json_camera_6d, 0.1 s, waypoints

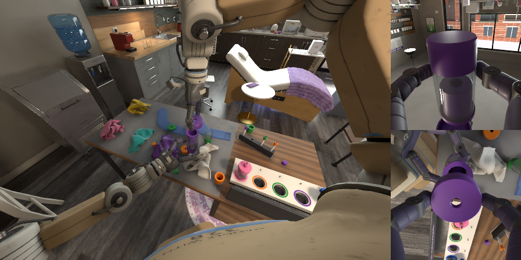R -3 -33 458, -2 72 70, 29 -66 69, 53, tips 0 -34 146, 0 35 146. L -15 57 551, 74 -48 48, -68 -53 51, 42, tips 0 27 145, 0 -31 146. Base. Head -22 46. Camera 1513, 1 -70 -71
{"right": {"position": [-0.003, -0.033, 0.458], "rotation": [-0.956, -0.219, 0.194, 0.292, -0.662, 0.691], "gripper": 0.053, "thumb": [0.000, -0.034, 0.146], "index": [0.000, 0.035, 0.146]}, "left": {"position": [-0.015, 0.057, 0.551], "rotation": [-0.011, 0.701, 0.713, -0.677, -0.530, 0.510], "gripper": 0.042, "thumb": [0.000, 0.027, 0.145], "index": [0.000, -0.031, 0.146]}, "base": [0.000, 0.000, 0.000], "head": [-0.385, 0.801]}

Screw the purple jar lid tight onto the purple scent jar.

{"right": {"position": [-0.006, -0.034, 0.459], "rotation": [-0.955, -0.220, 0.201, 0.297, -0.661, 0.689], "gripper": 0.038, "thumb": [0.000, -0.012, 0.140], "index": [0.000, 0.003, 0.136]}, "left": {"position": [-0.018, 0.056, 0.552], "rotation": [-0.014, 0.711, 0.704, -0.677, -0.525, 0.516], "gripper": 0.027, "thumb": [0.000, -0.001, 0.133], "index": [0.000, 0.012, 0.127]}, "base": [-0.004, -0.005, -0.009], "head": [-0.376, 0.802]}
